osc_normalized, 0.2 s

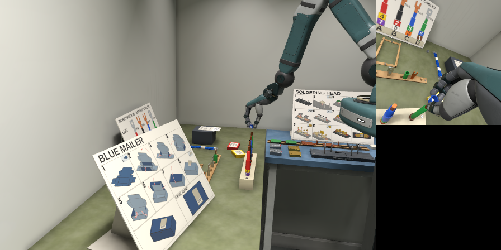R 420 -260 1007, 8 8 -99, 69 -73 0, 10, tips 15 34 124, 24 61 125, 6 59 125. Base. Camera 657 1064 1339, 3 -97 -25, -100 -3 0

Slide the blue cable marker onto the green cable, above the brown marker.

[-0.005, -0.014, -0.036, 0.001, -0.002, -0.013, 1.00, 0.000, 0.000, 0.000, 0.000, 0.000, 0.000, 0.000, 0.000, 0.000, 0.000, 0.000, 0.000]
